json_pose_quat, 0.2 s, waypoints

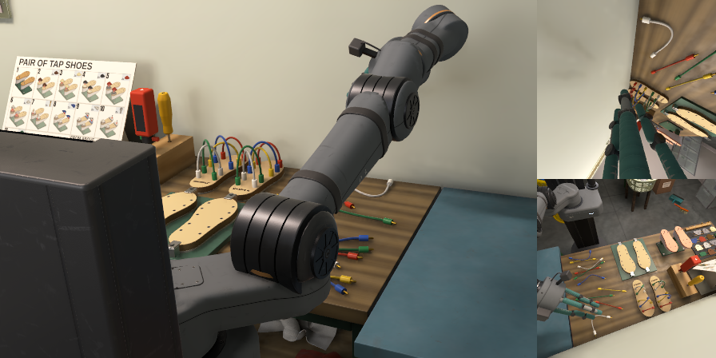R 794 5 206, 46 65 -60, -35 -49 -80, 36. Base. Camera -456 -423 598, 82 42 -39, 44 -90 -6
{"arm": {"position": [0.794, 0.005, 0.206], "rotation": [0.425, -0.853, 0.271, -0.137], "gripper": 0.036}, "base": [0.000, 0.000, 0.000]}

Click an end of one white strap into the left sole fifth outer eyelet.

{"arm": {"position": [0.796, 0.003, 0.206]}}
